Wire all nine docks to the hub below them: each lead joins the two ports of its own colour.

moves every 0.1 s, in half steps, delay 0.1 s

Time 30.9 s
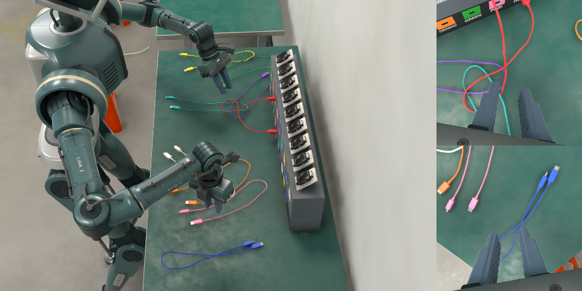C546 R489818496505600507583500444024e421775458 L497830629535588468434500425024e428797701

L465512509500540500500
L468512509500540500500
L469512507499540501500
L472512507500540503500
L472510507501538501500
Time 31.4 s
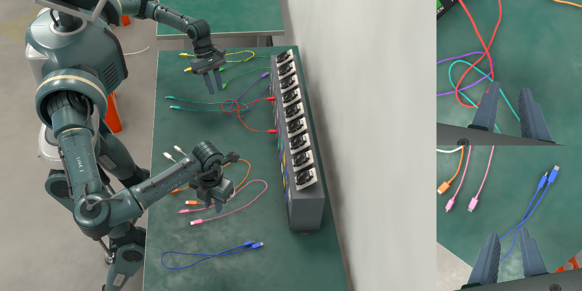C546 R489818496505600507583500444024e421775458 L488833631521588458412499453024e423793706

L474508509500538500500
L472510507500540500500
L473510506500540500500
L475508507500540500500
L475508507500540500500
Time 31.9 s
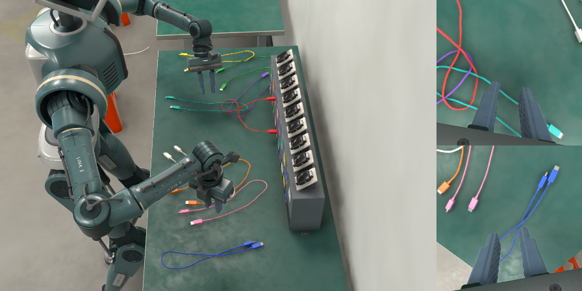C546 R489818496505600507583500444024e421775458 L481836633506588453401500487024e422790708

L475508507500540500500
L476508506500538500500
L476508506500538500500
L476508506500540500500
L479508505500540500500
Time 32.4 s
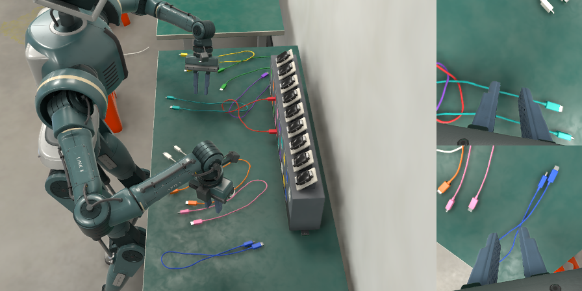C546 R489818496505600507583500444024e421775458 L475838635489588454403500523024e423790708

L479506505500540500500
L478508507500538500500
L476508506500538500500
L478506504500540500500
L480506504500540500500
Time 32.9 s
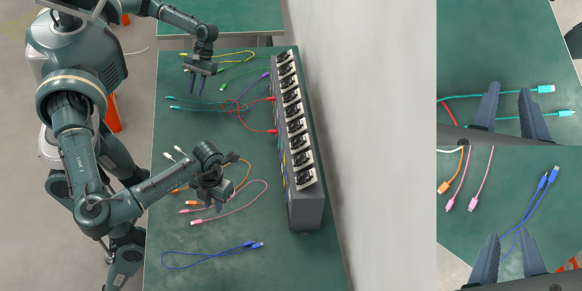C546 R489818496505600507583500444024e421775458 L469840636474588461417500556024e426791706

L481508507501538501500
L481506507500538500500
L480506504500540500500
L480506504500540500500
L482506505500540500500
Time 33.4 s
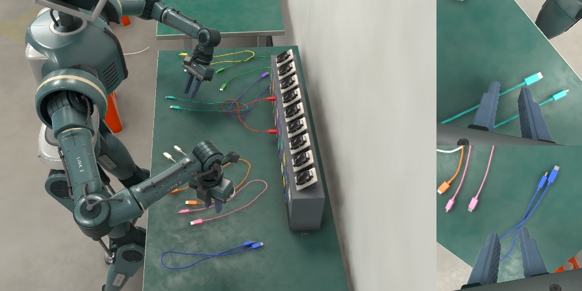C546 R489818496505600507583500444024e421775458 L464842637462588473442500581024e430793703

L482506505500538500500
L482506505500538500500
L480506504500540500500
L482506505500540500500
L482506505500538500500e515494495
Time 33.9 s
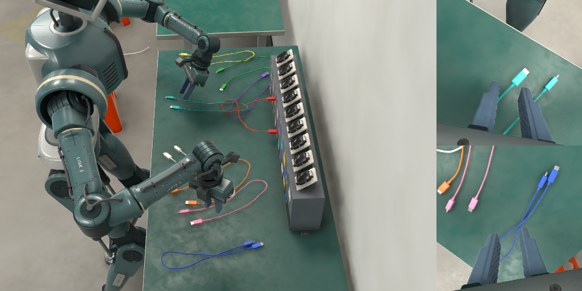C546 R489818496505600507583500444024e421775458 L459843639455588488474500597024e433794700

L482506505500538500500e520484499
L482506505500538500500e518486498
L482506505500540500500e518486495
L482506505500538500500e518484495
L485508505500536500500e515490495
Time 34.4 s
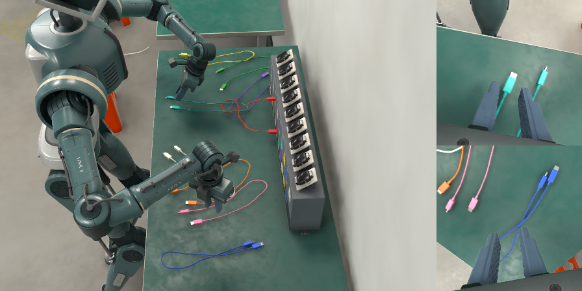C546 R489818496505600507583500444024e421775458 L454845640454589504509500600024e438790700

L489518503500524500500
L493526502500512500500
L496520502500504500500
hold
hold
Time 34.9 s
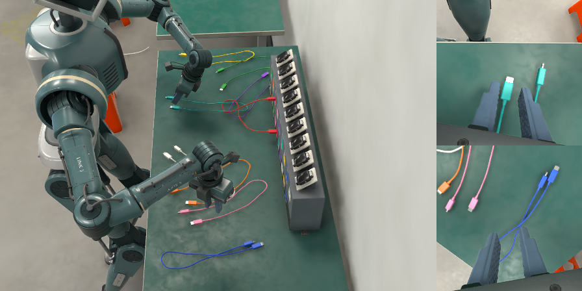C546 R489818496505600507583500444024e421775458 L452849640455589509521500598024e438791699

hold
L503512500500502503500
L503524500500504503500
L503534500500504503500
L501536501
L501532501500502500500
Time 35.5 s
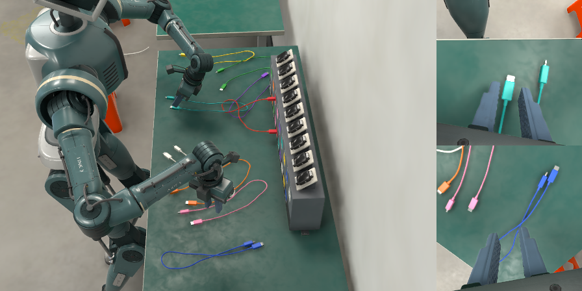C546 R489818496505600507583500444024e421775458 L453854640453588510523501597024e439793697

L501524501
L500514500
hold
hold
L500500500500500500476
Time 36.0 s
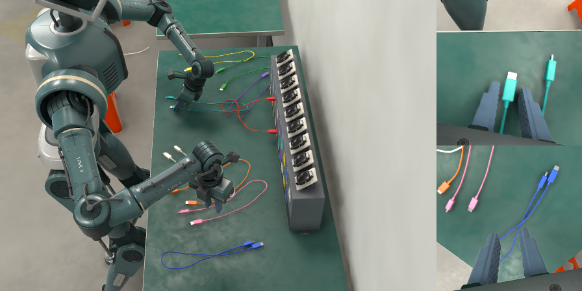C546 R489818496505600507583500444024e421775458 L453858641453588511524501597024e438794696

hold
hold
hold
hold
hold
L500482500
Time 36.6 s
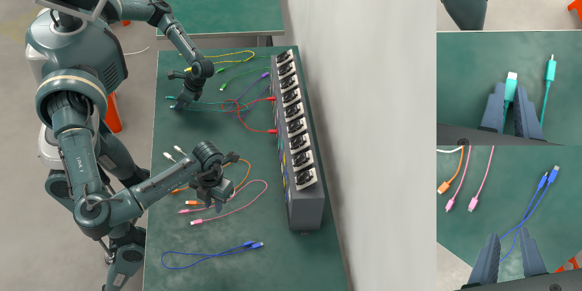C546 R489818496505600507583500444024e421775458 L453859641453588511524501597013e438794696

L501462499500498500500
L507440495500492500500
L511430491500484500500e515466511
L519446485500474500500e517464508
L524472479500464500500e513480501
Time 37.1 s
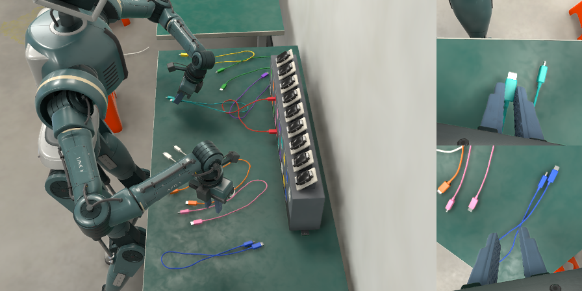C546 R489818496505600507583500444024e421775458 L455846639453588507516501599013e441788698

L527488476500460500500
L527490476500460500500
L527492476500460500500
L528492477500460500500
L528492477500460500500
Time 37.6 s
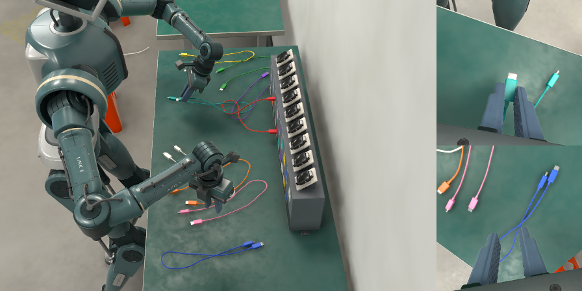C546 R489818496505600507583500444024e421775458 L461843633453588490481500598013e442788698

L528492477500460500500
L528492477499460499500
L528492477499460499500
L526490477500460500500
L527490476500460500500
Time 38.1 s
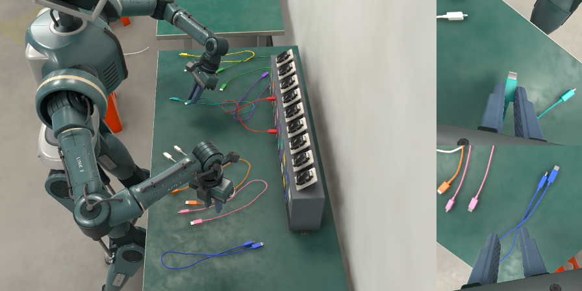C546 R489818496505600507583500444024e421775458 L469840627460588474447501585013e441789698

L528492477501460499500
L528492477501460499500
L528490477500460500500
L528490477500462500500
L528492477500462500500
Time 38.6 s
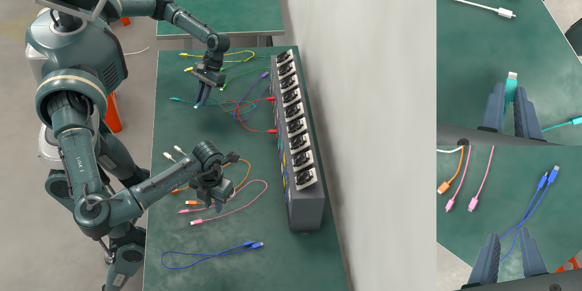C546 R489818496505600507583500444024e421775458 L476838621471588462420500560013e441789697

L528492477500460500500
L528490477500460500500
L528490477500460500500
L527492479501460499500
L527492479501460499500
